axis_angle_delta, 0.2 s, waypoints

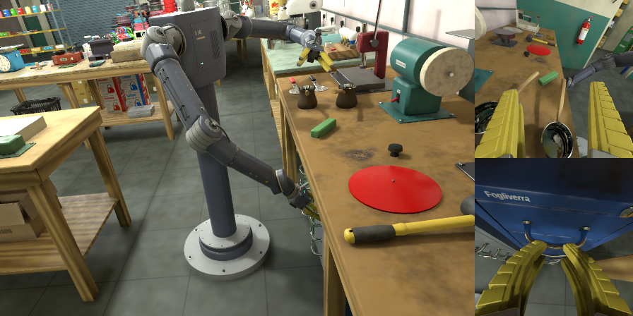R 681 -141 39, 59 39 -70, 55 -83 0, 29. L 500 232 532, 44 -85 -30, -79 -52 32, 110. Camera 1074 -1153 885, -54 70 -46, 82 56 -12

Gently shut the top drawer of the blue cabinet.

right position: 0.5 0.4 0.0; rotation: 0.06 -0.37 -0.93 0.2; gripper: 2.7
left position: 0.0 0.1 0.0
